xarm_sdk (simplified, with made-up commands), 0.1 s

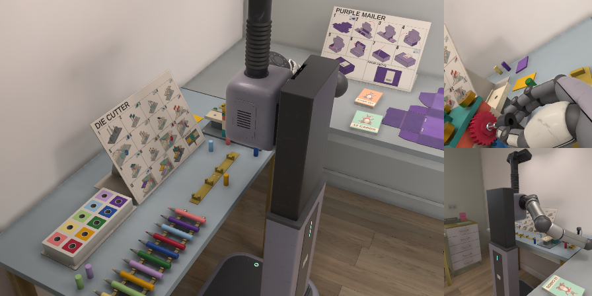R 218 -355 84, 0 100 -5, 98 -1 -18, 13, tips 13 27 104, 19 51 105, 5 52 105, -8 36 47. Base. Camera -410 1082 1007, 37 -72 -59, -89 -46 0
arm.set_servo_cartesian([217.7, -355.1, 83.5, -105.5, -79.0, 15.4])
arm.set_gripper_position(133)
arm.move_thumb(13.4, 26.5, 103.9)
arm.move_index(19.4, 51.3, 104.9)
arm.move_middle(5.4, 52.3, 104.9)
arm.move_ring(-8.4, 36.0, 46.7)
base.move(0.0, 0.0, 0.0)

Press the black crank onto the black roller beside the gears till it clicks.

arm.set_servo_cartesian([218.4, -352.0, 82.9, -106.4, -78.1, 16.2])
arm.set_gripper_position(0)
arm.move_thumb(12.4, 43.5, 97.9)
arm.move_index(17.9, 42.9, 102.0)
arm.move_middle(4.3, 43.4, 101.3)
arm.move_ring(-8.4, 35.5, 47.0)
